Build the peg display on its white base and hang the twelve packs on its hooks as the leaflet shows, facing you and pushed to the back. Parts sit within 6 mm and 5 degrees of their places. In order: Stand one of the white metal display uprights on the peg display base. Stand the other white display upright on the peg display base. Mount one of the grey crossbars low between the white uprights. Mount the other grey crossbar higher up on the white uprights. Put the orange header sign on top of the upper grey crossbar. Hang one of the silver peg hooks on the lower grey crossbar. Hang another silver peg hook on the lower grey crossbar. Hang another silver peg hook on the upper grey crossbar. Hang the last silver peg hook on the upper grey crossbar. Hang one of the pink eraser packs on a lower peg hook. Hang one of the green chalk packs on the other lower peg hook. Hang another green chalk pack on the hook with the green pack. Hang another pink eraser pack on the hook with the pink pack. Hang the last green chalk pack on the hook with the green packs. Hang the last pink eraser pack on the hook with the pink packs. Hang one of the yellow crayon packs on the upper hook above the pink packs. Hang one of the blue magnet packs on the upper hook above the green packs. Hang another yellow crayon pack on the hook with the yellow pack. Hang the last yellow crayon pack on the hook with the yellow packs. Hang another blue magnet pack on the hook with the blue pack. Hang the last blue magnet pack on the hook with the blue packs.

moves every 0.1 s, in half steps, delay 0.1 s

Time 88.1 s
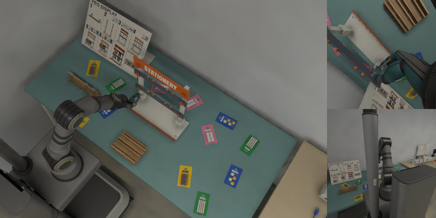C564 R480873446557530576485595473012t513522604i513556605m505538554e425776376

R613504443499516498500
R625506438499518498500
R624506441499518498500
R609506451499516498500
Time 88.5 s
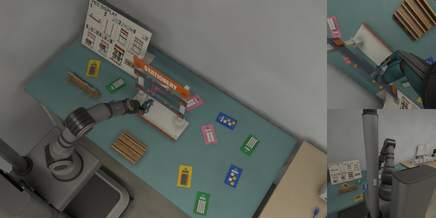C564 R499874437564530571483595474012t512522604i513557605m505538554e435779370

R591506465499514498500
R565504486
R541502504500506500500
R521500510t502506498
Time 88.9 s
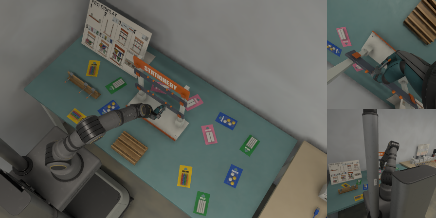C564 R513875432569530566482595475012t512522604i513557605m505538554e444784365

hold
hold
hold
hold
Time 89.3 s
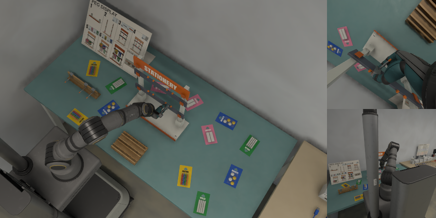C564 R515875433570530565481595475012t513523604i513557605m505538554e446786365

hold
hold
R500500500
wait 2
R504502507500494500500
R510502512503490501500
R515500516503490501500
R516500518
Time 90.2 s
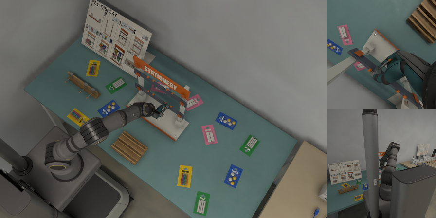C564 R515875434567530567482595475012t513523604i513557605m505538554e447786365

R513498516
R509500511
R504506507
R501512502
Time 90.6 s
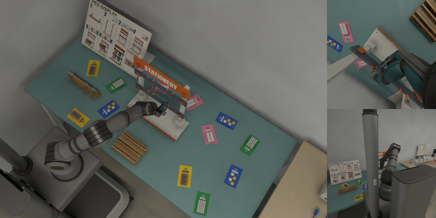C564 R517875436566530569482595476012t513523604i513557605m505538554e450789364

R500520500
R500524500
R499524498t499506499
R499520498
